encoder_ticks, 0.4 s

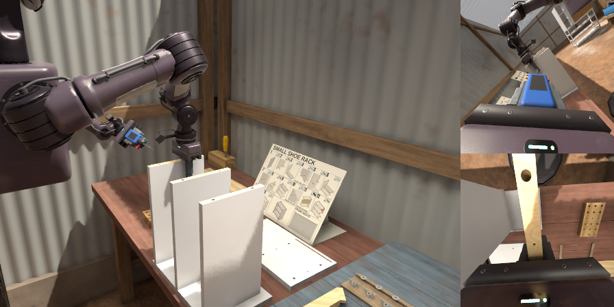R joints 112 10 -118 92 -65 21 -10, 483 -11 292, 1 0 -100, -2 100 0, 16. L joints 53 78 -91 77 39 90 -134, 445 337 344, 2 -100 -1, -71 0 -71, 42. Torso joints 811. Base. Camera 8 -940 711, 54 78 -31, 82 -57 1
3326,2157,705,3093,1308,2284,1936,16,2651,2934,1018,2920,2492,3071,525,42,811,0,0,2048

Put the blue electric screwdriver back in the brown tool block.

3328,2161,707,3097,1308,2285,1934,1,2671,2935,996,2928,2498,3063,529,32,811,0,0,2048
